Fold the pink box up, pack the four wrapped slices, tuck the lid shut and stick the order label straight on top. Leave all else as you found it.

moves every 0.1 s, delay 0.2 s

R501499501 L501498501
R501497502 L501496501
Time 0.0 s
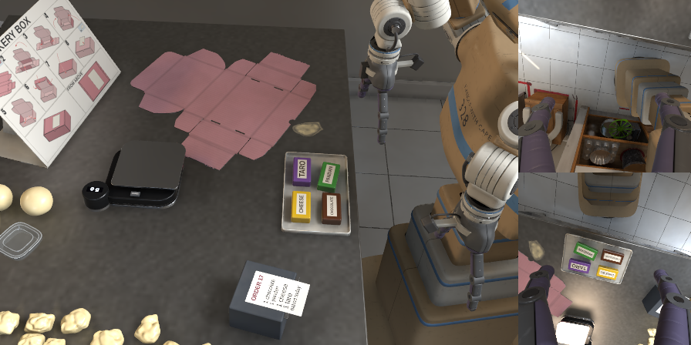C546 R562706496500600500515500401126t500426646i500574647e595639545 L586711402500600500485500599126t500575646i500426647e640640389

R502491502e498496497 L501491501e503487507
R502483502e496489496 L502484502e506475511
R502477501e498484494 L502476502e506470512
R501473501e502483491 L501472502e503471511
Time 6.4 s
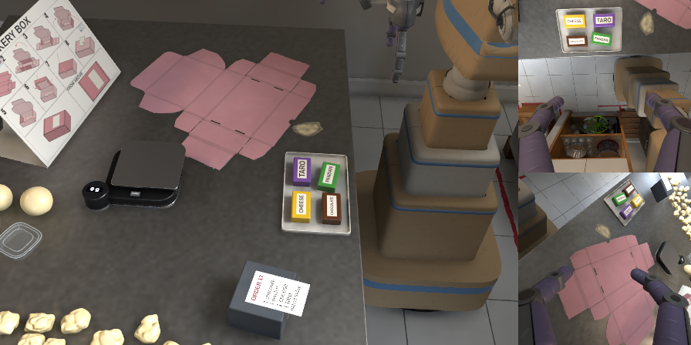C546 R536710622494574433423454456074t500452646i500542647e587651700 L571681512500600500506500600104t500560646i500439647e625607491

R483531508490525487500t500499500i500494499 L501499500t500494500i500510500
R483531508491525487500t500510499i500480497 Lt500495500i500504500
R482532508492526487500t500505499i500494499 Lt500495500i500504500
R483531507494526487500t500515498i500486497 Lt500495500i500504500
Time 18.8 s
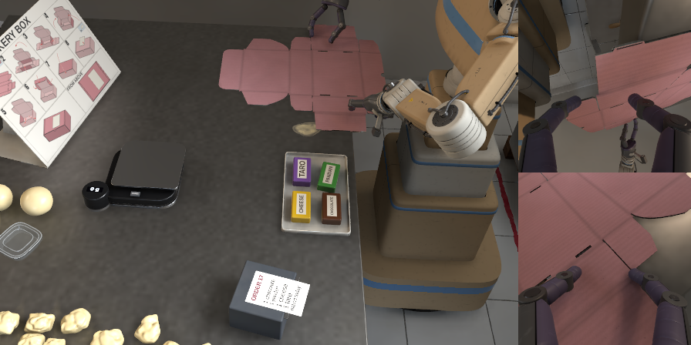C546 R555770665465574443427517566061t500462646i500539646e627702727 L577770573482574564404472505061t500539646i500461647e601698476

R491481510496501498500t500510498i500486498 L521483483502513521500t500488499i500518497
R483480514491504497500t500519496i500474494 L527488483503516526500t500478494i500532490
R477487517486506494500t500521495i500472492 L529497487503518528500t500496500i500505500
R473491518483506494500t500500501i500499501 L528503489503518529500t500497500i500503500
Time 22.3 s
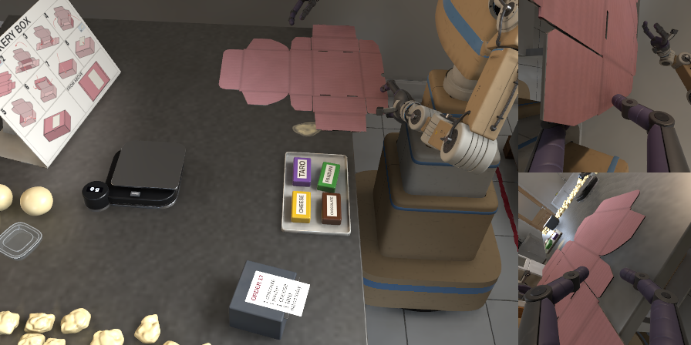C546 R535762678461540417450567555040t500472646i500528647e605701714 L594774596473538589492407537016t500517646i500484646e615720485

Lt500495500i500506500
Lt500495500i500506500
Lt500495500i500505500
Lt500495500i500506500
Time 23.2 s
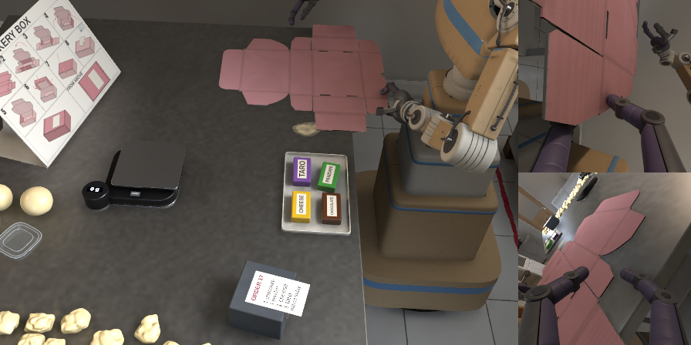C546 R535762678461540417450567555040t500472646i500528647e605701714 L594774595473538589492407537000t500509646i500492647e615720484

Li500529482
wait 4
L501499499
hold
hold
L501504499
L501509499
L500511499e497503506
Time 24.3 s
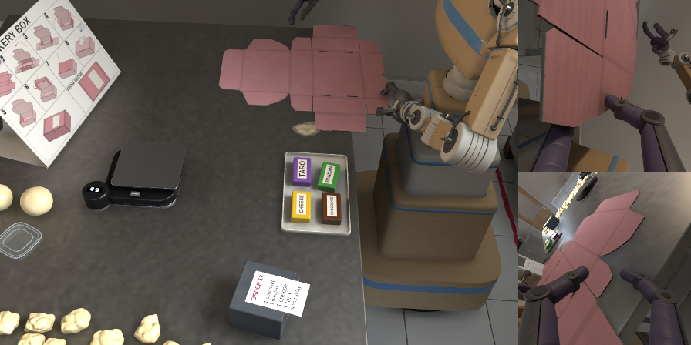C546 R535762678461540417450567555040t500472646i500528647e605701714 L594774595473538589492407537000t500507645i500494646e615720484

L500511499
L499511499
R501498495499500500500 L499509499
R501497479496497496500 L499505499t500482491i500530481
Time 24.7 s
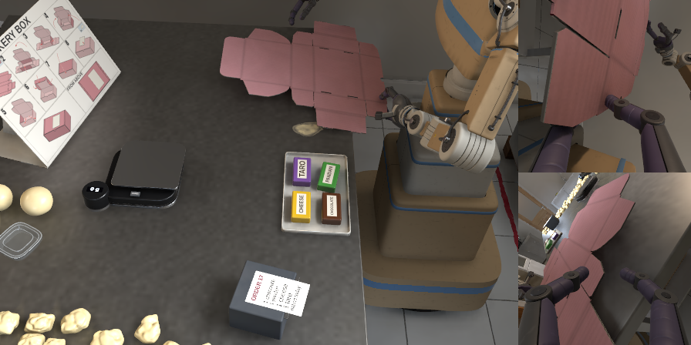C546 R535762678461540417450567555040t500472646i500528647e605701714 L594779595473537589492407537000t500507645i500493646e615722487

R501497462494494493500i500499499
R500497455494494492500t500503500i500493499
R499498455495495493500t500504500i500495500
R498499457496497495500t500504500
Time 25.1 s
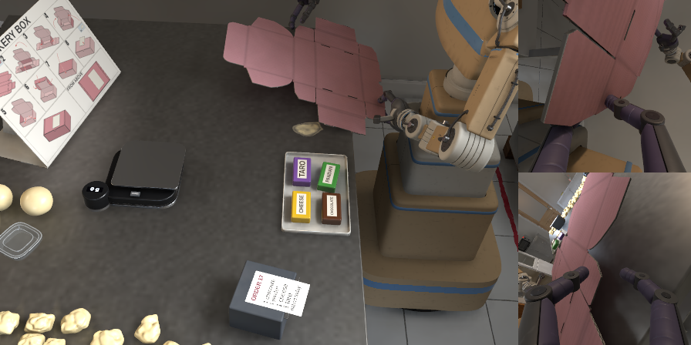C546 R535762667469536412452574548039t500472646i500527646e600702707 L593781595473537589492407537000t500507645i500493646e615722488

R497499461t500504499i500495499e497508487
R499499478t500511497i500484495e501506495
R501498493t500502500i500495499e500502498 L501499500
Rt500498501i500505501e499500499
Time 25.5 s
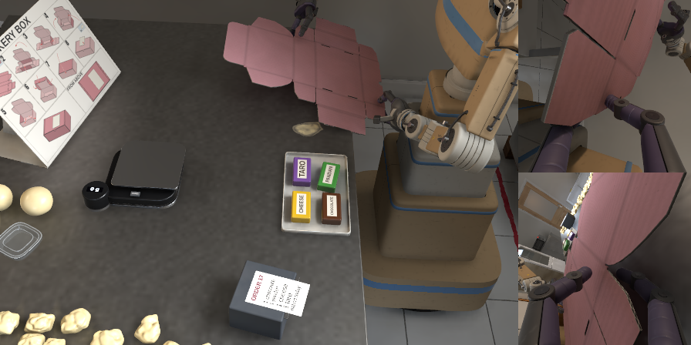C546 R534762651474534410455579542030t500476646i500522646e597704701 L593781595473537589492407537000t500507645i500493646e615722488

Rt500500502i500507503
Ri500504502
Ri500502501
Rt500505500i500501500
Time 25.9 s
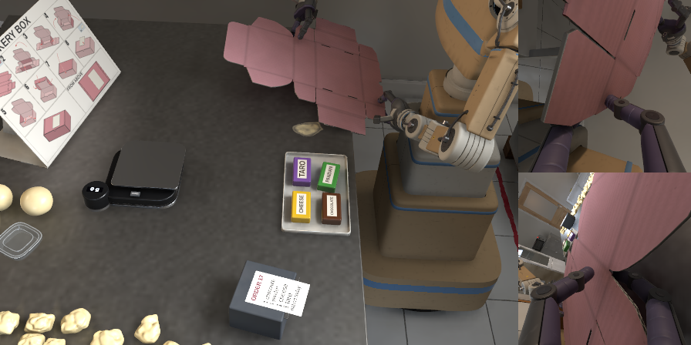C546 R533762650474534410455579542025t500478646i500520646e598704701 L593781595473537589492407537000t500507645i500493646e615722488

Rt500505500
hold
Rt500505500
Rt500505500
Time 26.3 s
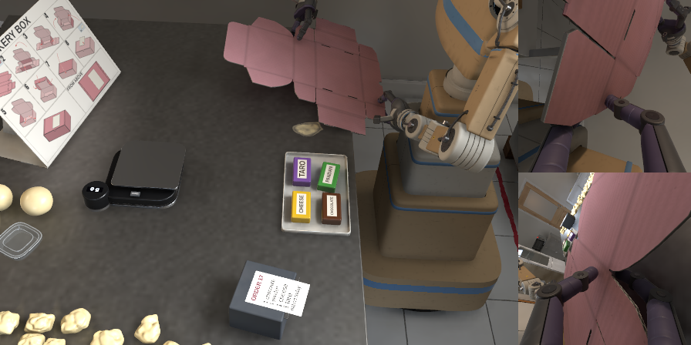C546 R533762650474534410455579542020t500484646i500521647e598705701 L593781595473537589492407537000t500507645i500493646e615722488

hold
Rt500505500
Rt500505500
Rt500503498i500494498
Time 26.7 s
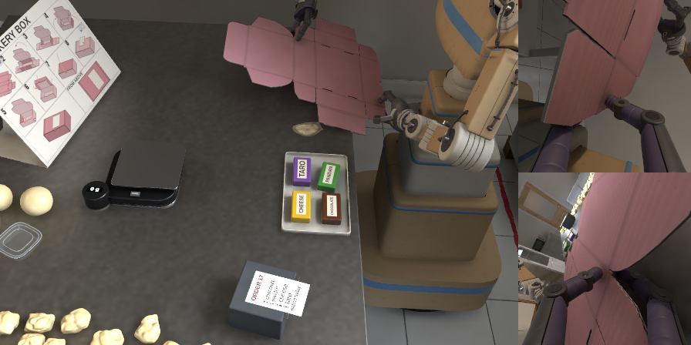C546 R533762650474534410455579543015t500490646i500522647e598705701 L594781595473537589492407537000t500507645i500493646e615722488

Rt500507496i500485495
Rt500507496i500485495
Rt500507497i500489497
Rt500507497i500494499
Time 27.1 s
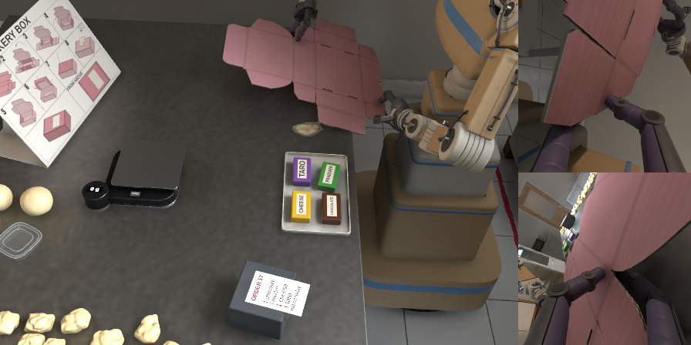C546 R533762650474534410455579542007t500494645i500517645e598704701 L594781595473537589492407537000t500507645i500493646e615722488

hold
Rt500508497i500493498
Ri500491497 Li500531480
R502499499501499502500t500508496i500490496 L501499500500499498500
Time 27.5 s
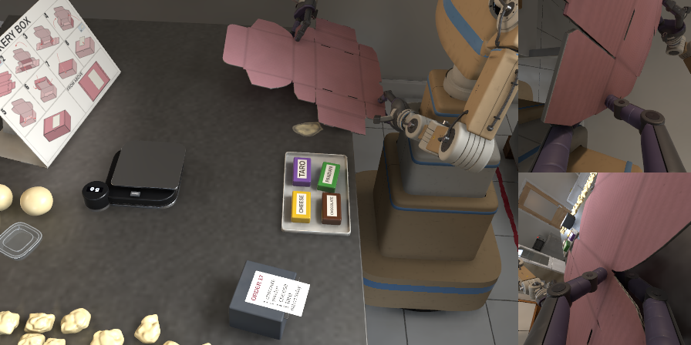C546 R534762650474534410455579542001t500496644i500513645e598704701 L594781595473537589492407537000t500507645i500493646e615722488

R502499498503496509500t500509496i500489496 L502493499502496491500
R502499498505493517500i500488496 L503487498504493484500
R503499498506491521500 L502484497505491480500
R505499497506491522500t500507497i500490496 L501482497506491478500
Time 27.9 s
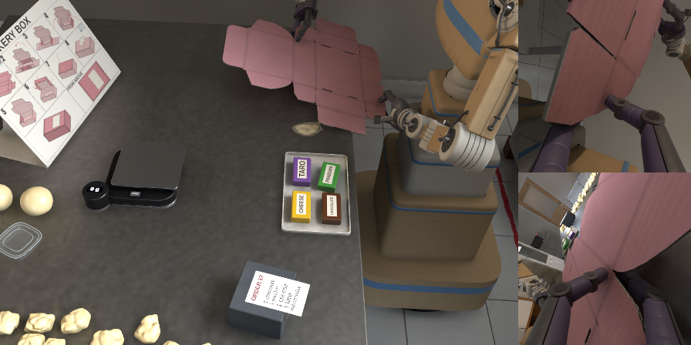C546 R534763650475534410450575543000t500497644i500514645e598704701 L594780595473538589486407535000t500507645i500493646e615722487

R506499497506491521500t500508496i500486495 L499482497506491478500
R507500497506492520500t500511494i500482492 L497482498506490478500
R508500496506492519500t500512493i500478490 L496483499505491479500
R510499496506492519500t500513493i500474488 L495485499505492483500
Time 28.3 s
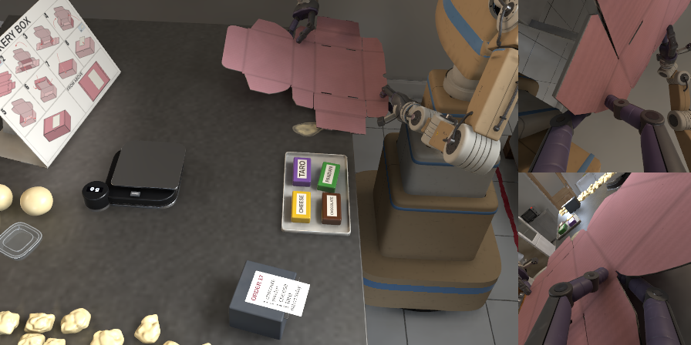C546 R535763649476535409425552540002t500497644i500516646e600705704 L594774594474539588455414525000t500507645i500493646e616719483

R512496496506492520500t500515491i500471485 L495489499503495489500t500484492
R513494496506492522500t500515491i500469484 L496493500
R514493496507491523500 L496495501501499498500
R514493497507491523500 L496496500
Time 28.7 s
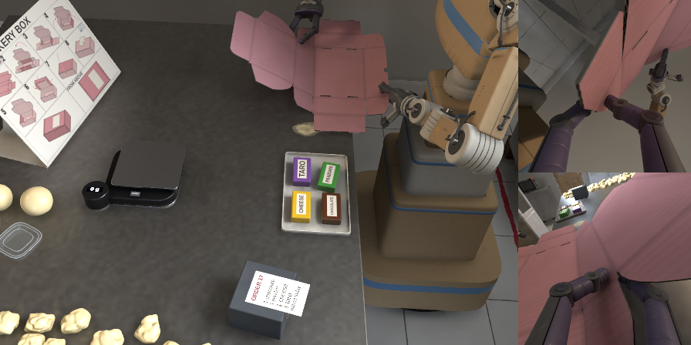C546 R537762648475536410409524535001t500498644i500516646e605706709 L594769593475541588432428515000t500506645i500492647e616716480

R514495497507492523500 L497496500501499499500
R514496496507492523500i500472486 L497496500501499498500
R514497496507492522500 L497496500
R514498497507491522500 L497497500501499499500
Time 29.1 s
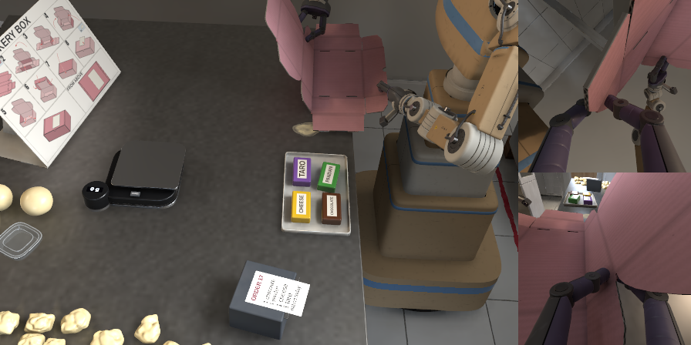C546 R542760648473537411404489524000t500499643i500515645e612706716 L593767592476541588431429514000t500507645i500492646e615715480

R514499498508491522500e508494510 L498497500501499498500
R513500498509491522500 L498497500500499497500
R512500498509491521500 L498497501500499497500
R512501498510491521500 L498497501501499498500
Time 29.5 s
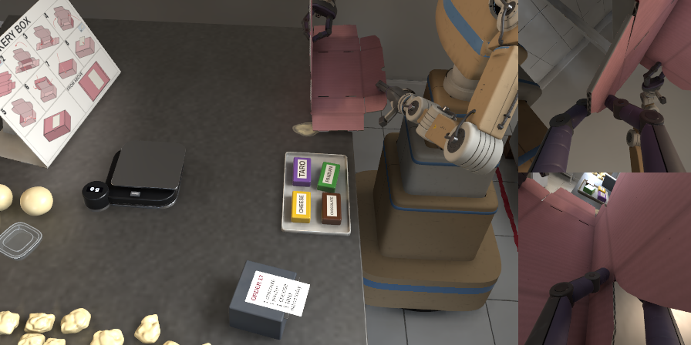C546 R548760647472539412412452507000t500499644i500514645e618704721 L592766592476541588428432512000t500507645i500493647e614714479

R513502498510491521500 L499497500501499498500
R512502498510490520500 L499498500500499497500
R511503499510490521500 L499498501500499497500
R511504499510490521500 L499497501501499497500i500532479
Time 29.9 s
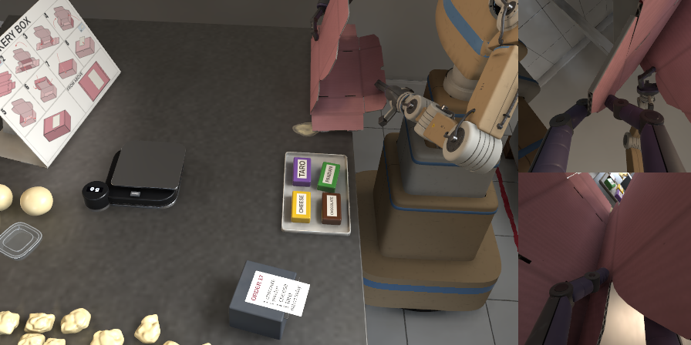C546 R552761646471542414428431491000t500498644i500513644e620703724 L591766592477541588426434512000t500507645i500492647e614714479

R511505499510489521500t500516491i500475488 L498497501501499497500
R509505499510490518500 L498497500500499497500
R506503498506494512500
L499498501
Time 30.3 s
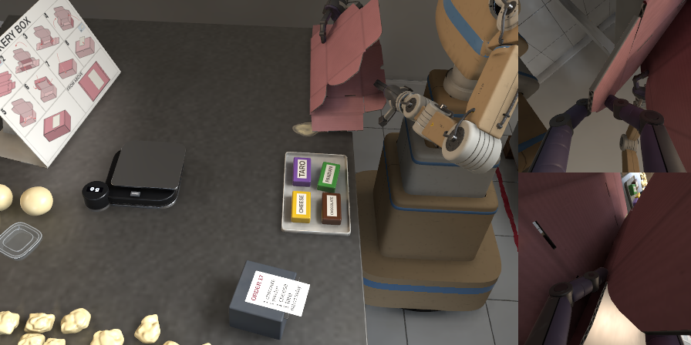C546 R556763646470545416455416470000t500497645i500512644e622701725 L591765592478542588423437511000t500507645i500492647e613714479

hold
R503500497501499500500
hold
R503499498
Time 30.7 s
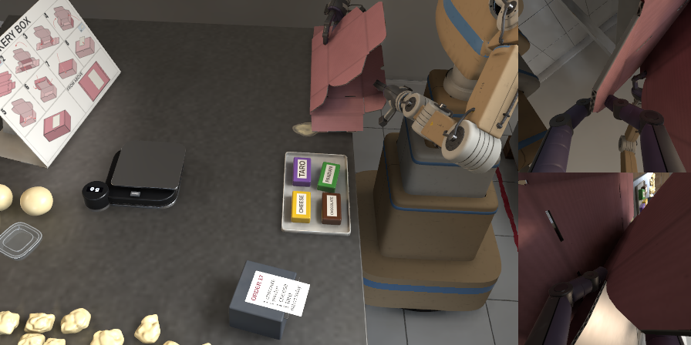C546 R556764646469546417466413464000t500496645i500513644e623701726 L591765592478543588422439511000t500507645i500492647e613713479

hold
hold
R500497498497503491500 L497496502502496492500
R497495498494507482500t500518489i500476488 L495494502503492484500
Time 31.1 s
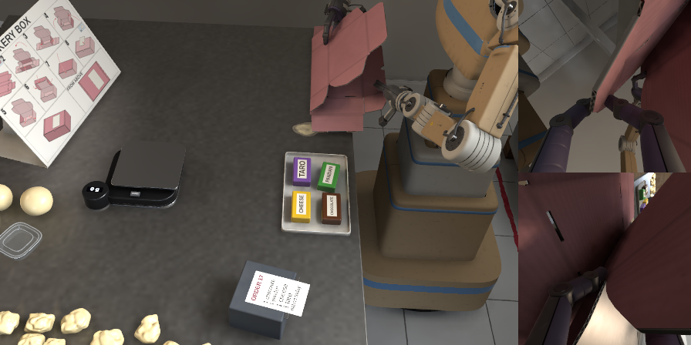C546 R557764646469546417466413464000t500496645i500513644e623701726 L591765592478543588422439511000t500507645i500492647e613713479

R495494498492509478500 L494494502503491482500e492497502
R495494498492509477500 L494495501504491481500
R495495499492509477500 L494495501504491481500
R494495499492510478500 L494496501503491481500
